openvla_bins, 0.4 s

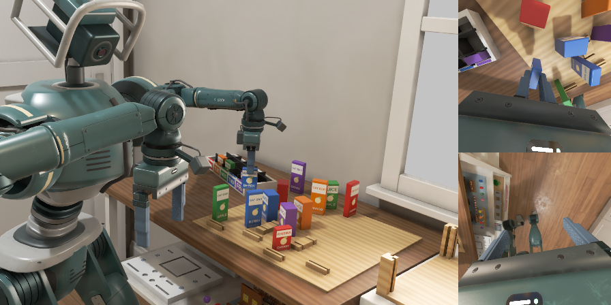R -119 129 945, -4 96 29, -39 25 -88, 110. L 65 48 1611, -4 96 29, -10 28 -95, 18. Base. Camera 647, 4 -96 -29

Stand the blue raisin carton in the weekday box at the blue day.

128 128 128 128 128 128 255 122 111 167 125 180 144 38 128 128 128
